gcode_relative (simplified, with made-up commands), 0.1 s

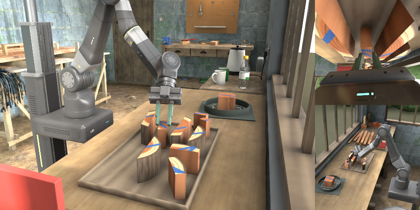R 573 -223 86, 15 -62 -77, 97 23 0, 28. Base. Camera 861 -1008 402, -35 89 -29, 93 37 0

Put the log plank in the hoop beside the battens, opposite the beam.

G91 G1 X-0.4 Y0.1 Z-0.4 A-0.2 B-0.1 C0.0 S0.0
